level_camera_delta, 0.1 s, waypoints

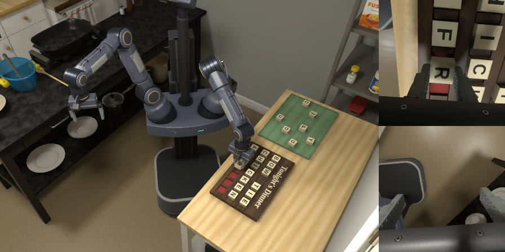R -466 1039 1062, 0 100 0, -99 0 -12, 110. L 216 1277 977, 0 100 0, 79 0 -61, 33. Base. Camera 1338, -1 72 69, 100 2 0

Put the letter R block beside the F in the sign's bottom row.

R501500500500500500500 L501516501500500501491 B500500500
